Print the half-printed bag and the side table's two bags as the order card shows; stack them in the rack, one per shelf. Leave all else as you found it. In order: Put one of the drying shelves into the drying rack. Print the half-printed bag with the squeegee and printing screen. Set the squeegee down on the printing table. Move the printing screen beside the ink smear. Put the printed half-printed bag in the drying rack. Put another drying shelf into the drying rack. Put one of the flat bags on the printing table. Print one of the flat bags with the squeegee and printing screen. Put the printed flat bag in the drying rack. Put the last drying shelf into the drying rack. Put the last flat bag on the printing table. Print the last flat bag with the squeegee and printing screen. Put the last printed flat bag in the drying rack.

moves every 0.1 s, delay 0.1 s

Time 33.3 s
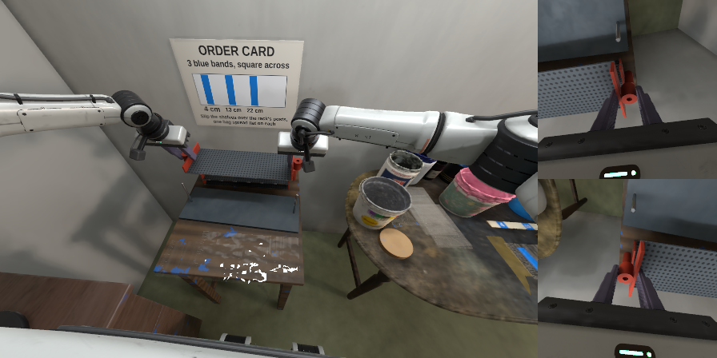C547 R526605367506589545401500512036e584534296 L428605378504589545401499511036e385522288 E506547

R497501455499501501500 L498500460499502499500
R497501465 L499501469499502499500
R498501477 L499501479
R499501488 L500501490
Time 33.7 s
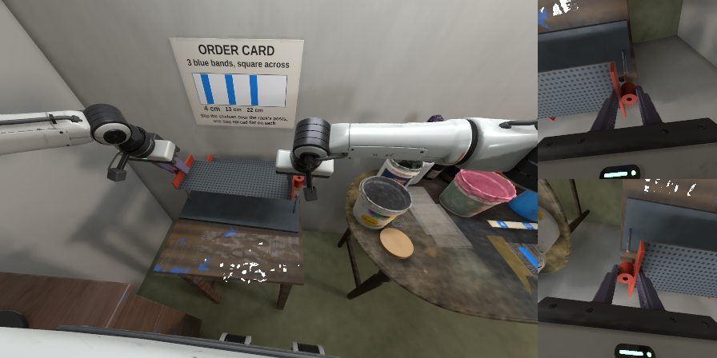C547 R524605348506589544401500514036e590532294 L427605361505589544401499513036e376525277 E506547

L500500497
R499500500 L500500500
hold
hold
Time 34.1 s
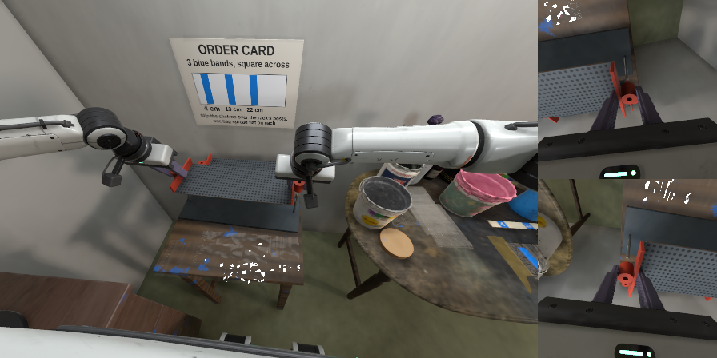C547 R524605345506590544401500514036e590532293 L426605358505590544401500513036e374525275 E506547

hold
R500506498 L501506499500501499500
R499511497 L501511498
R499513498 L500513499
